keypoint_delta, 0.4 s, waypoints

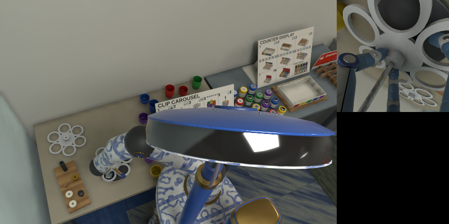R -179 1226 568, 7 86 51, -91 26 -32, 52, tips 0 -18 146, 56 32 147, -16 11 146. Base. Camera 1298, 6 82 57, 100 -7 0

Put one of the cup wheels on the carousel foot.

R499477494507498502492502496t500495500i504502500m495502500
